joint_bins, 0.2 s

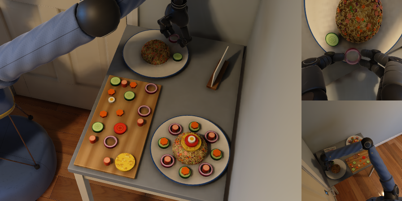R joints -42 146 36 89 -68 39 39, 830 -391 46, -1 2 -100, -8 100 2, 39, tips 0 -30 158, 15 31 160, -15 31 160. Torso joints 389. Base. Camera 55 -1270 1181, 36 48 -80, 81 -58 2

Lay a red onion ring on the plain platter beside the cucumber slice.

126 128 128 129 130 126 130 40 128 128 128 128 128 128 128 128 128 128 128 128 128
